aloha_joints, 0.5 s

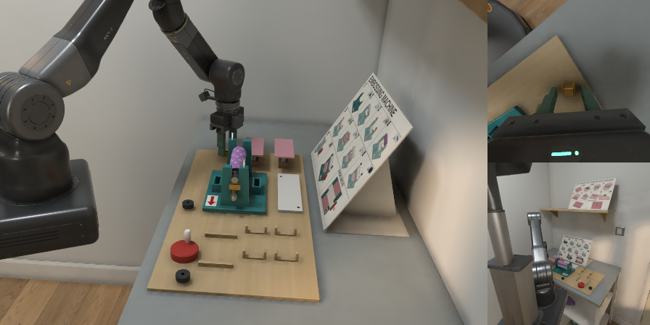R joints -31 58 79 0 43 83, 565 224 31, 0 0 -100, 78 62 0, 46. Torso joints 504. Base. Camera 153 -971 600, 33 84 -44, 94 -35 3
[-0.538, 1.016, 1.382, -0.007, 0.742, 1.445, 0.42, 0.504, 0.000, 0.000, 0.000]

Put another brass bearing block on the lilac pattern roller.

[-0.537, 1.017, 1.379, -0.007, 0.746, 1.452, 0.06, 0.504, 0.000, 0.000, 0.000]
